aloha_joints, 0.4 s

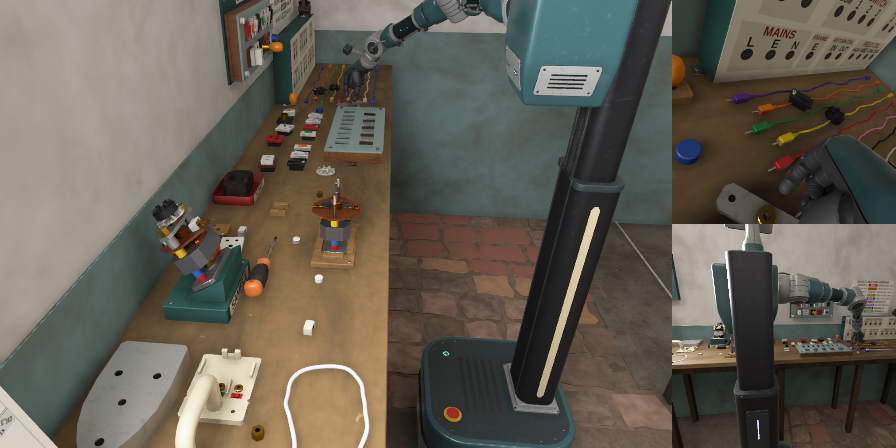R joints 74 73 -117 44 -76 22 -145, 474 -721 853, 12 7 -99, 54 -84 0, 25, tips 15 19 124, 15 75 126, 7 43 74, -10 40 66, -22 39 59. Torso joints 733. Base. Camera 343 1052 1375, 9 -86 -51, -99 -10 0
[1.295, 1.281, -2.039, 0.771, -1.318, 0.387, -2.523, 0.26, 0.015, 0.019, 0.124, 0.015, 0.075, 0.126, 0.007, 0.043, 0.074, -0.010, 0.040, 0.066, -0.022, 0.039, 0.059, 0.733, 0.000, 0.000, 0.000]

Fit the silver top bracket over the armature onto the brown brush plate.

[1.193, 1.228, -1.993, 0.698, -1.227, 0.353, -2.583, 0.11, 0.015, 0.027, 0.123, 0.016, 0.066, 0.124, 0.007, 0.043, 0.073, -0.010, 0.040, 0.065, -0.021, 0.039, 0.059, 0.733, 0.000, 0.000, 0.000]
